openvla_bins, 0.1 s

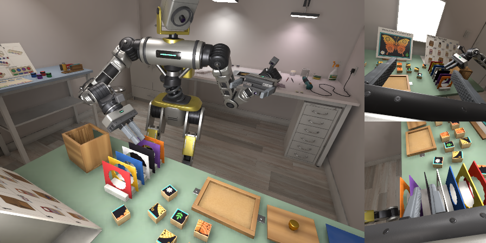R -152 60 645, 65 76 2, -45 40 -80, 18. L 233 -115 665, -72 36 -60, -70 -39 60, 110. Base. Camera 501, 5 -88 -47

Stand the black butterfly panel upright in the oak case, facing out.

129 132 130 128 128 128 42 128 128 128 128 128 128 255 128 128 128
